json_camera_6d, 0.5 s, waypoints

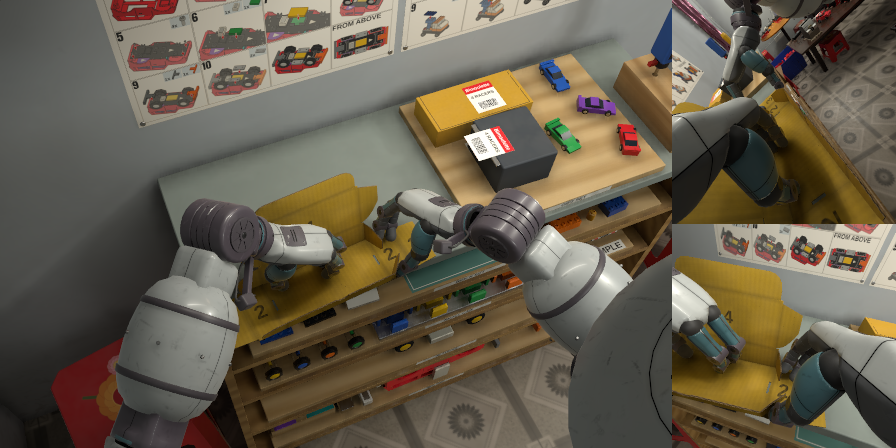R 97 41 1220, -40 58 71, -37 -81 46, 50, tips 19 19 155, 29 92 154, 6 86 153. L -53 86 1196, -4 43 90, -93 32 -19, 56, tips 22 -20 153, 29 -96 154, 6 -96 154. Base. Camera 1863, 0 -56 -83
{"right": {"position": [0.097, 0.041, 1.220], "rotation": [-0.837, 0.082, -0.541, -0.374, -0.807, 0.456], "gripper": 0.050, "thumb": [0.019, 0.019, 0.155], "index": [0.029, 0.092, 0.154], "middle": [0.006, 0.086, 0.153]}, "left": {"position": [-0.053, 0.086, 1.196], "rotation": [0.370, 0.843, -0.390, -0.928, 0.317, -0.194], "gripper": 0.056, "thumb": [0.022, -0.020, 0.153], "index": [0.029, -0.096, 0.154], "middle": [0.006, -0.096, 0.154]}, "base": [0.000, 0.000, 0.000]}

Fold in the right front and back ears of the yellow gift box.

{"right": {"position": [0.065, 0.051, 1.214], "rotation": [-0.723, -0.060, -0.688, -0.366, -0.811, 0.457], "gripper": 0.013, "thumb": [0.023, 0.044, 0.149], "index": [0.029, 0.074, 0.151], "middle": [0.006, 0.080, 0.153]}, "left": {"position": [-0.052, 0.092, 1.203], "rotation": [0.369, 0.840, -0.397, -0.928, 0.315, -0.198], "gripper": 0.054, "thumb": [0.023, -0.022, 0.154], "index": [0.031, -0.098, 0.155], "middle": [0.006, -0.097, 0.154]}, "base": [0.000, 0.000, 0.000]}
